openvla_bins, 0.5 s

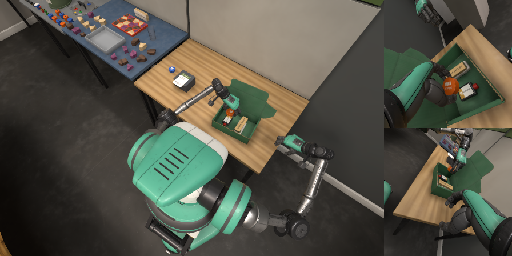R 476 108 1031, -4 37 93, -61 -75 27, 47, tips 15 16 125, 23 78 125, 6 78 125, -10 40 66, -21 39 60. L 237 -97 1189, 11 37 92, -84 -45 29, 43, tips 15 -14 124, 24 -73 125, 6 -73 125, -10 -43 56, -22 -41 51. Base. Camera 1124, -4 -48 -88

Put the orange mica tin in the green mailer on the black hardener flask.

128 128 128 128 128 128 125 128 128 128 128 128 128 128 128 128 128 128 128 128 128 128 128 149 181 128 128 128 75 128 128 128 128 128 128 128 128 128 128 128 128 128 128 128 128 128 128
